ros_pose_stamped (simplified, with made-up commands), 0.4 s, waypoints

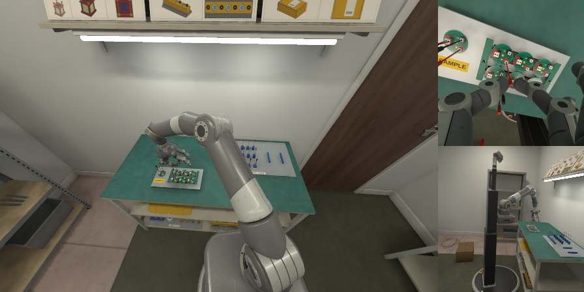R 616 358 150, 1 -11 -99, 10 -99 11, 6, tips 0 -15 175, 30 95 176, 0 14 177, -30 95 176. Base. Head -7 46. Camera 20 147 896, 69 -9 -72, -12 -99 0
pose: {position: {x: 0.6162, y: 0.3583, z: 0.1504}, orientation: {x: 0.997, y: 0.053, z: 0.003, w: 0.054}}
gripper: {position: 0.0060}
thumb: {thumb_x: 0.0000, thumb_y: -0.0154, thumb_z: 0.1746}
index: {index_x: 0.0303, index_y: 0.0946, index_z: 0.1756}
middle: {middle_x: 0.0000, middle_y: 0.0139, middle_z: 0.1774}
ring: {ring_x: -0.0303, ring_y: 0.0953, ring_z: 0.1759}
base: {forward: 0.0000, left: 0.0000, turn_left: 0.000}
head: {pan: -0.123, tilt: 0.799}

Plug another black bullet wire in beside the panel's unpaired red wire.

pose: {position: {x: 0.6175, y: 0.3553, z: 0.1832}, orientation: {x: 0.996, y: 0.075, z: 0.004, w: 0.055}}
gripper: {position: 0.0092}
thumb: {thumb_x: 0.0000, thumb_y: -0.0172, thumb_z: 0.1746}
index: {index_x: 0.0303, index_y: 0.1046, index_z: 0.1711}
middle: {middle_x: 0.0000, middle_y: 0.0158, middle_z: 0.1774}
ring: {ring_x: -0.0303, ring_y: 0.1053, ring_z: 0.1714}
